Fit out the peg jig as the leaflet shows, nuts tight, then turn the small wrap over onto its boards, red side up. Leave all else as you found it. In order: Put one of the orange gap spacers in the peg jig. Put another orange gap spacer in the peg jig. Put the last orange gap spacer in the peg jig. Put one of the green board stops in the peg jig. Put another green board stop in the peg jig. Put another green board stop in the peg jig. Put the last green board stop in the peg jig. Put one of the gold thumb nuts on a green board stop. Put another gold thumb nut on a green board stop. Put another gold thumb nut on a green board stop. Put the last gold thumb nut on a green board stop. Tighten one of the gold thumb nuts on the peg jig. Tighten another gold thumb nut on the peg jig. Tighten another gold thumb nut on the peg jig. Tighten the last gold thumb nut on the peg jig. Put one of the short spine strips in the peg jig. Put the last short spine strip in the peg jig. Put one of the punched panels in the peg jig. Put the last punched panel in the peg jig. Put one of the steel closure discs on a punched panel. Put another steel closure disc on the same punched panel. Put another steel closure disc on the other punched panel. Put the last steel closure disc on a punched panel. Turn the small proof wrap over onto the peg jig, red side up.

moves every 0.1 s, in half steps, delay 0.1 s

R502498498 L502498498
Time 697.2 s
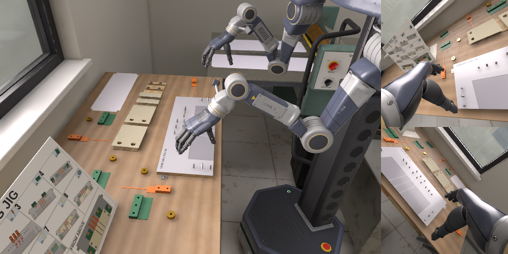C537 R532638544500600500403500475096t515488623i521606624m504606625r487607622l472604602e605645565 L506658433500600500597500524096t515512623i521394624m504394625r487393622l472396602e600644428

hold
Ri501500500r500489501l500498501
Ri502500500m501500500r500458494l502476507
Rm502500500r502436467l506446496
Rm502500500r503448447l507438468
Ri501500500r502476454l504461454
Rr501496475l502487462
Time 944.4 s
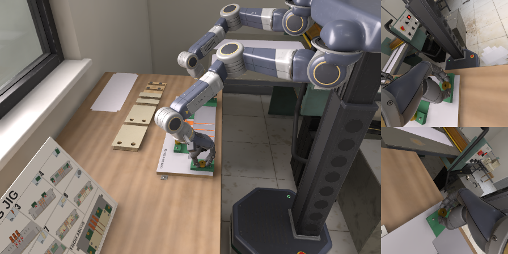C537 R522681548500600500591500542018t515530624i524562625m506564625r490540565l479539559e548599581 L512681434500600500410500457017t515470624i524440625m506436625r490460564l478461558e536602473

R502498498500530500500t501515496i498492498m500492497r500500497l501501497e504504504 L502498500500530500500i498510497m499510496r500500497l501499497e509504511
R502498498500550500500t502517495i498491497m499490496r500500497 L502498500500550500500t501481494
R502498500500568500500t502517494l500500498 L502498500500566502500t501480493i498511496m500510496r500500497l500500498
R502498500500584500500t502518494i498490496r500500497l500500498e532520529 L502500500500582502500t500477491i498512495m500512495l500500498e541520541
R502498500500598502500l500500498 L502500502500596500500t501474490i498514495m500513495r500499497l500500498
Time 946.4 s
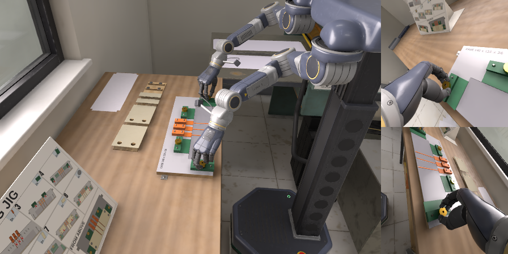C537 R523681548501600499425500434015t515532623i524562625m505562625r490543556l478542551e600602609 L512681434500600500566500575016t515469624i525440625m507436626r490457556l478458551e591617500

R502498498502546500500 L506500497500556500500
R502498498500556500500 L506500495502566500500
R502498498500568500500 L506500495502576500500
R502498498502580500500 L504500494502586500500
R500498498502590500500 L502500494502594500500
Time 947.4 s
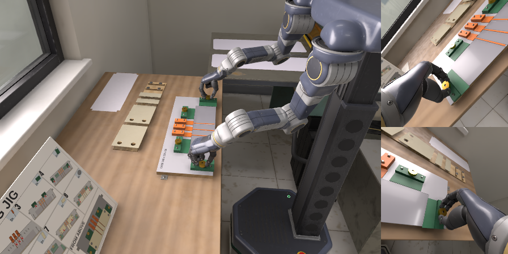C537 R523681548499600499408500539015t514532623i524562625m505562625r490543556l478542551e609643586 L512681434500600500592500462016t515469624i524440625m507436625r490457556l478458551e593655464

hold
R502498500500496498500t502516495i498492498m501492497 L502500494500494498500t501484495i499510497m499510496
R502496500500490498500t500504499i499498499m500498499 L502498494500490498500t500496499i500502499m500502499
R502494500500484500500t500499500i500501500m500501500e502480522 L502496494502484500500t500501500i500499500m500499500
R502490498500476502500t499498500i500502500m499502500 L502492494502476500500t500502500i499497500m500498500
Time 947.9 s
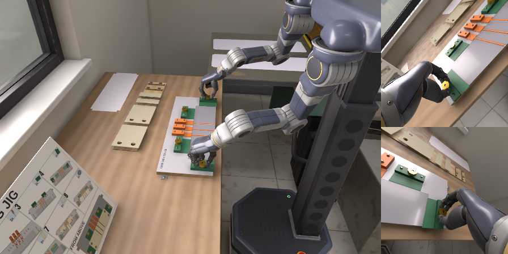C537 R523681548500600499407501537017t515531624i524563625m506563625r490543556l478542551e609643587 L512681434501600500593499463017t515469624i524439626m507436626r490457556l478458551e593655464

R502486498500464502500t499497500i500503500m500503500 L502486496500462500500t500503500i499497500m500497500
R502486498500450500500 L504486498500446500500t500503500i499497500m500497500
R502490498500428498500i500501500r500500501l500500501 L504488498500426500500
R502494500500414498500t500498500i500501500m501501500r500498504l500498504 L502492498500410500500m500499500
R502494500498418500500m501501500r500499503l500499503 L500496500500406500500i500498500r500501502l500501501
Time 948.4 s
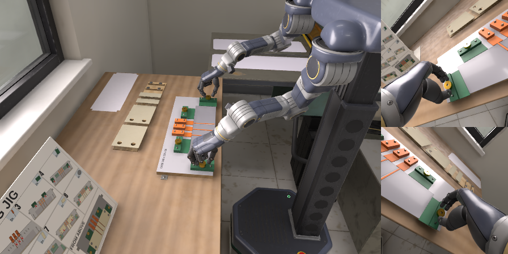C537 R523678548501600500400501495024t514527624i524566625m505566625r490543556l478542551e610628599 L513678434500600501600499507025t515473624i523434626m507431626r490457556l478458551e596646479

R502496500498428502500i499502500m501501500r500498506l501498505e460380545 L500500500498410500500t500501500m499501499r500502506l501502505
R500498498498438502500r500499505 L500500500498420500500r500501505l500502504
R498498498498446500500m500501500r500500504l500500503 L500498500500428500500i501500500r500502504l501502506
R498498500500448500500r500500502l500500503 L500498498500428500500r500501505
R500498498500444502500r500500502l500500502 L498498498498428500500l501501504
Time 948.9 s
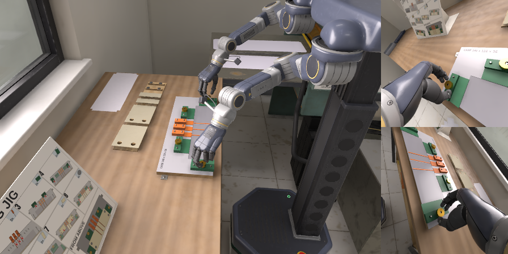C537 R523678548501600500424501434026t514526624i523568625m506567625r490541563l478540557e600601609 L513678434500600501564499577027t515474624i523432626m506432625r490459561l478460555e592618500

R502498496498434500500 L498498498498420500500r500499503
R502498498498420500500r500500502l501500501 L500498496500408500500r500500502
R500498498500408500500 L500500496500400500500r500500501
R500500496500402500500e414506477 L500500496500394500500e404486476
R500500496500402500500 L500500496500394500500
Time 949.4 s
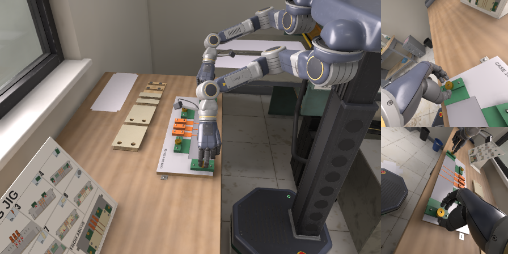C537 R523677549501600500484500401027t514526624i523568625m506568625r490541566l479539559e590608606 L512678435500600501487499599027t515474624i524432626m506432625r490460566l479461559e578614499

R500498498500402500500e405490464 L500500496500394500500e393474457
R502498498502400500500 L502500496502394498500
R502498498502400500500e410482452 L502500496502394500500e405470440
R502498496502402500500 L502500496502394500500
R502500498502402500500e428480448 L504500498502394500500e427472438
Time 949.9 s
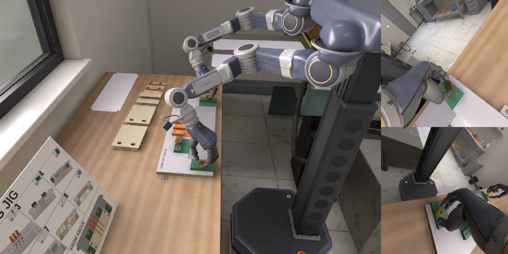C537 R522677548501600500571499430027t514526624i523568625m506568625r490541566l479540559e565605596 L512678434500600499409500541027t515474624i524432626m506432625r490460566l479461559e551607487

R502500498502402500500 L504504498502408500500
R500498498500402500500e448476454 L502508498502426502500
R502502498500412500500 L502512498502446502500
R502508500502428500500 L502514498502466500500
R502514498500448500500e482494478 L502510500502484500500
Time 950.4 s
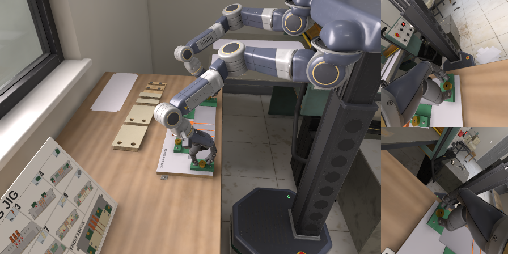C537 R522678548500600500599500515027t514526624i523568625m506568625r490541566l479540559e550599584 L512680434500600499407500464027t515474624i524432626m506432625r490460566l479461559e538602475

R502514498500468500500e487494485 L502504500
R502510500500484502500
R502502498500494502500 L502500498500500500500
hold
hold
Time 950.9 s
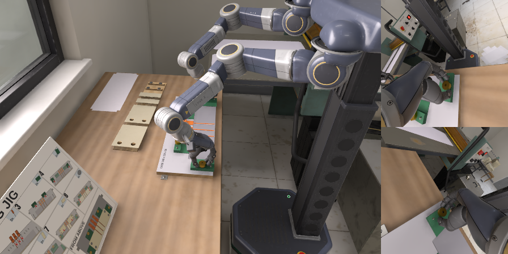C537 R522681548500600500591500542027t514526624i523568625m506568625r490541566l479540559e548598581 L512681434500600500410500457027t515474624i524433626m506432625r490460566l479461559e537603473

Rm500499500 Li500503499m500501500
Rt501504500i500497500m500496500 Lt500496500i500507499m500504500
R502500500
Ri500497500m500496500 Li500504500m500504500
Rt500503500i500496500m500501500 Lt500497500i500499500m500499500
Rt500498500m500501500 Lt501494499i499503499m500503499
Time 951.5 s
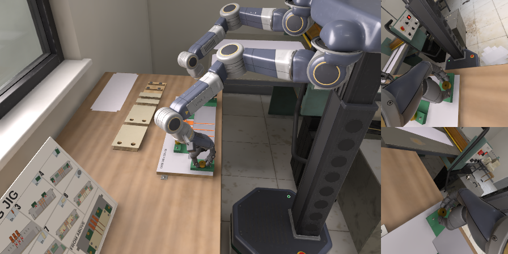C537 R522681548500600500591500542021t515529624i523565625m506565625r490541566l479540559e548598581 L512681434500600500410500457020t515471624i524438625m506435625r490460566l479461559e537603473

Ri500496500 Lt502483495i498508497m500508497r500500498l500499498
Rt501507498i500498499m500495498r500500499 Lt503474490i497514495m499513494r500500497l501500497
Rt502517495i499494498m500491497r500500497l500500498 Lm499513494
Rt503524492i498490496m500488495 Lt502475490i498514495m499514494r500500497l501499497
Rt501518495i498492498m500491497r500500497l501500497 Lm500513495r500500497l501500497
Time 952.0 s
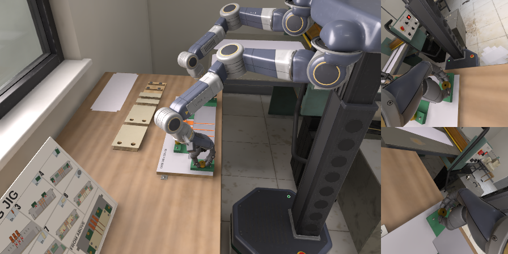C537 R522681548500600500591500542018t515531623i524563625m506564625r490541564l479540558e548599581 L512681434500600500410500457016t516468624i523438625m506436624r490460563l479461556e537603473

R502498498500512500500r500500497 L504498500500512500500e504498504
R502498498500530500500t501516495l501500498 L504498500500530500500r500500497l500500498
R502498500500550500500i499491497m499490496r500500497l500500498 L502498500500550500500
R502498500500566500500l500500498 L502498500500566502500e528516530
R502498500500584500500e532522529 L502498500500582502500i498513496r500499498l500499498
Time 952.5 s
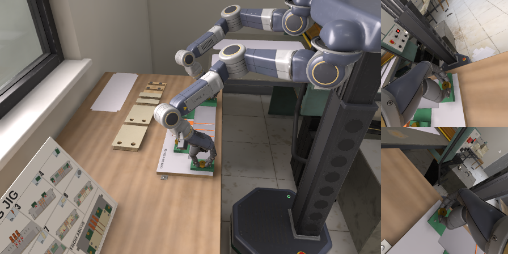C537 R522681548500600501599500514017t515532624i524563625m506564625r490540561l479540555e550601583 L512681434500600500401500485016t516469624i524439625m507436625r491460559l479460553e539604476

R502498500500598500500r500501497l500501498e545518540 L504498502500594500500
R504498500500606500500 L504498502498600500500
R504498500500608502500e572522552 L504500500500602500500t500475490r499499499l500499499e582530555
R502498498500606502500r499501498l500501498 L504500500500604500500
R502498498500606500500t502518494i498491497m500490496e589518545 L504500500500604500500e597526544
